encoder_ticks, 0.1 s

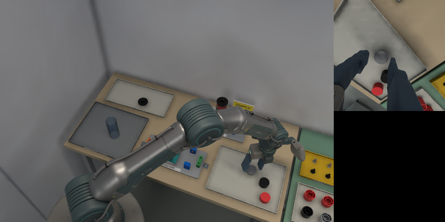R joints 34 55 77 0 48 105, 579 -368 50, -1 0 -100, 66 -76 -1, 51. Torso joints 249. Base. Camera -148 -421 1261, 50 35 -79, 55 -84 -2
2433,2675,2929,2048,2592,3245,51,249,0,0,2048

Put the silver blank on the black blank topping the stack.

2433,2693,2931,2048,2571,3245,51,249,0,0,2048
